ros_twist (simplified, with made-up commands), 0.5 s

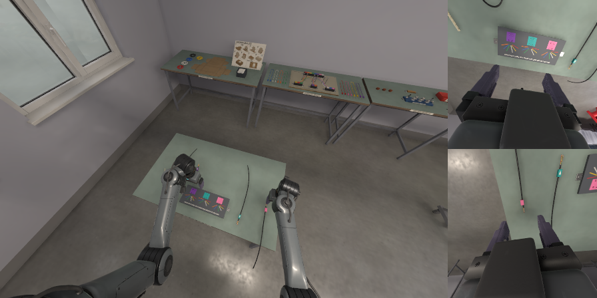R 538 -153 229, 0 0 -100, -9 100 0, 63. L 481 290 275, 0 0 -100, 0 -100 0, 94. Base. Camera 229 24 1041, 55 19 -81, 33 -94 0

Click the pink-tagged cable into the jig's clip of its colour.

right_twist: {linear: {x: 0.001, y: 0.001, z: 0.001}, angular: {x: 0.00, y: -0.01, z: -0.06}}
right_gripper: {position: 0.030}
left_twist: {linear: {x: 0.000, y: 0.000, z: 0.000}, angular: {x: 0.00, y: 0.00, z: 0.00}}
left_gripper: {position: 0.094}
cmd_vel: {linear: {x: 0.000, y: 0.000}, angular: {z: 0.000}}
